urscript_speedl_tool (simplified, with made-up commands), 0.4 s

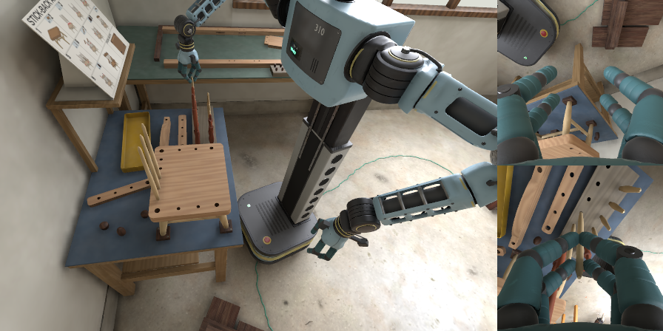R -214 648 1035, 0 100 0, 77 0 64, 0, tips 19 -8 130, 19 5 130, -19 10 131, -19 -12 131. L 280 730 300, -19 98 7, -33 0 -94, 50, tips 19 33 131, 19 -33 131, -19 -33 131, -19 33 131. Base. Camera 1595, 7 77 63, 100 -9 0

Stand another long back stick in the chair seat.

right: speedl(in_tool([-0.012, -0.087, -0.137, -0.02, -0.01, 0.04]), a=5)
right: rq_move(254)
right: set_thumb([0.000, -0.003, 0.000])
right: set_index([0.000, 0.000, 0.000])
right: set_middle([0.000, 0.000, 0.000])
right: set_ring([0.000, 0.000, 0.000])
left: speedl(in_tool([0.001, 0.000, 0.000, 0.00, 0.00, 0.00]), a=5)
left: rq_move(142)
left: set_thumb([0.000, 0.000, 0.000])
left: set_index([0.000, 0.000, 0.000])
left: set_middle([0.000, 0.000, 0.000])
left: set_ring([0.000, 0.000, 0.000])
set_base([0.000, 0.000, 0.000])
